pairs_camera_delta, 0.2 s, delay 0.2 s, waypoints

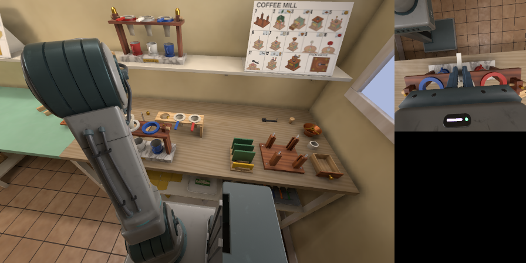R -321 -18 612, -3 86 51, -99 -9 9, 10. Base. Head -83 46. Camera 1533, 0 -70 -72

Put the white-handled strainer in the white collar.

position x=+0 y=+21 z=+22 rotation rx=+0.1 ry=+0.2 rz=+0.4 grip=-1 | base forward=+0 left=+0 turn_left=+0.0 | head pan=+0.7 tilt=-0.2
